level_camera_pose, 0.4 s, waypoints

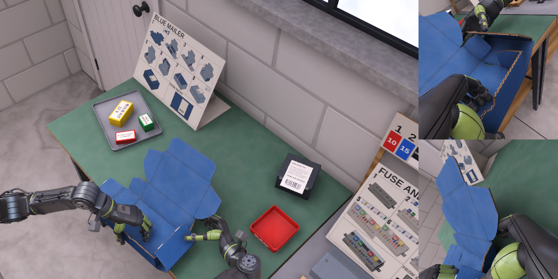R -45 1090 562, -95 13 29, 32 30 90, 96, tips 15 -10 124, 21 102 126, 4 104 125, -12 104 122, -28 103 103. L -234 1141 541, 4 96 -27, -98 -2 -22, 53, tips 16 -10 124, 21 -78 125, 4 -78 124, -12 -71 120, -28 -76 109. Base. Camera 2012, 0 77 64, 100 0 0
R489772391405513529532530590096t500500500i500500500m500500500r500500500l500500500 L441785385504596473402498478053t500500500i500500500m500500500r500500500l500500500 B500500500

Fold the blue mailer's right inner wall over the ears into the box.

R486772385405528516522520596096i500502499r500501500 L441788385502596472403495478053t500499500i500501500m500499501r500497502
